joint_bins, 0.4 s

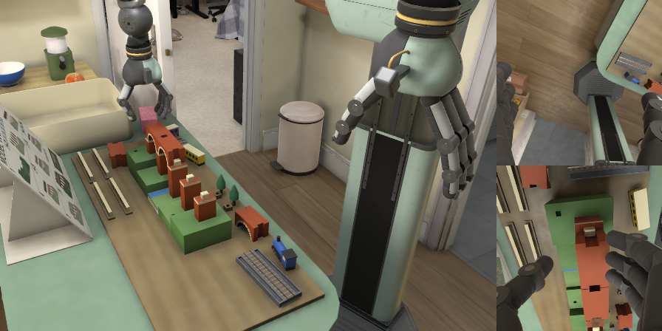R joints 101 85 -120 114 -73 -6 -41, 371 -466 194, -2 1 -100, -93 36 2, 54, tips 0 -36 144, 23 35 147, 0 35 147, -23 35 147. L joints 133 32 -131 94 -73 34 -126, 562 253 444, 0 0 -100, 0 -100 0, 126, tips 0 76 145, 23 -74 147, 0 -74 147, -23 -74 147. Torso joints 884. Base. Camera 1055 432 729, -66 -54 -53, -65 76 2

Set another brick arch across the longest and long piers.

115 130 130 77 144 139 96 110 128 128 128 128 128 128 128 128 128 128 128 128 128 128 128 128 128 128 128 255 128 128 128 128 128 128 128 128 128 128 128 128 128 128 128 128
